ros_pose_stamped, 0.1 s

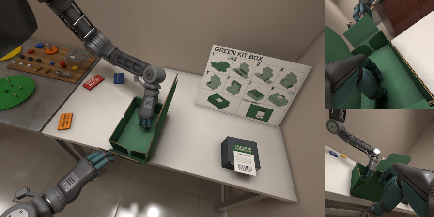R 410 -189 902, 26 54 -80, 33 73 60, 65, tips 15 7 124, 21 86 125, 4 87 125, -12 88 122. L 478 71 817, 1 0 -100, -3 100 0, 24, tips 15 -27 124, 21 -66 125, 4 -67 125, -12 -67 122. Base. Camera 617 -319 1455, -10 60 -79, 97 24 7
right_pose: {position: {x: 0.4100, y: -0.1893, z: 0.9016}, orientation: {x: 0.204, y: 0.927, z: 0.308, w: 0.070}}
right_gripper: {position: 0.0650}
right_thumb: {thumb_x: 0.0149, thumb_y: 0.0065, thumb_z: 0.1243}
right_index: {index_x: 0.0215, index_y: 0.0863, index_z: 0.1254}
right_middle: {middle_x: 0.0036, middle_y: 0.0867, middle_z: 0.1248}
right_ring: {ring_x: -0.0125, ring_y: 0.0877, ring_z: 0.1218}
left_pose: {position: {x: 0.4784, y: 0.0706, z: 0.8174}, orientation: {x: -0.013, y: 1.000, z: 0.002, w: 0.003}}
left_gripper: {position: 0.0245}
left_thumb: {thumb_x: 0.0154, thumb_y: -0.0274, thumb_z: 0.1243}
left_index: {index_x: 0.0205, index_y: -0.0664, index_z: 0.1251}
left_middle: {middle_x: 0.0039, middle_y: -0.0673, middle_z: 0.1251}
left_ring: {ring_x: -0.0122, ring_y: -0.0670, ring_z: 0.1216}
base: {forward: 0.0000, left: 0.0000, turn_left: 0.000}

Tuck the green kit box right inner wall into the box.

right_pose: {position: {x: 0.4279, y: -0.1541, z: 0.9213}, orientation: {x: 0.117, y: 0.962, z: 0.243, w: 0.029}}
right_gripper: {position: 0.0671}
right_thumb: {thumb_x: 0.0149, thumb_y: 0.0061, thumb_z: 0.1243}
right_index: {index_x: 0.0211, index_y: 0.0893, index_z: 0.1254}
right_middle: {middle_x: 0.0036, middle_y: 0.0872, middle_z: 0.1248}
right_ring: {ring_x: -0.0125, ring_y: 0.0880, ring_z: 0.1218}
left_pose: {position: {x: 0.4764, y: 0.0757, z: 0.8042}, orientation: {x: -0.013, y: 1.000, z: 0.009, w: 0.002}}
left_gripper: {position: 0.0288}
left_thumb: {thumb_x: 0.0126, thumb_y: -0.0237, thumb_z: 0.1246}
left_index: {index_x: 0.0203, index_y: -0.0680, index_z: 0.1261}
left_middle: {middle_x: 0.0039, middle_y: -0.0672, middle_z: 0.1252}
left_ring: {ring_x: -0.0123, ring_y: -0.0670, ring_z: 0.1216}
base: {forward: -0.0001, left: -0.0001, turn_left: 0.000}
